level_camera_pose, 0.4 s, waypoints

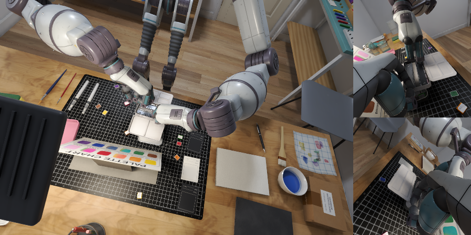R -49 591 359, 1 98 -21, 95 -7 -29, 0, tips 25 50 132, 31 66 136, 9 56 78. L 58 590 299, -5 98 22, 99 8 -12, 0, tips 24 -49 132, 28 -66 135, 9 -56 79. Base. Camera 654, 15 87 47, 99 -17 0
R488648340501598479595493471000t500500500i500500500m500500500 L514647325495598522599508488000t500500500i500500500m500500500 B500500500

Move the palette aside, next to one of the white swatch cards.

R507648337501598479596493471000t500509495i500489494 L534647322495597522599507488000t501491495i502509494
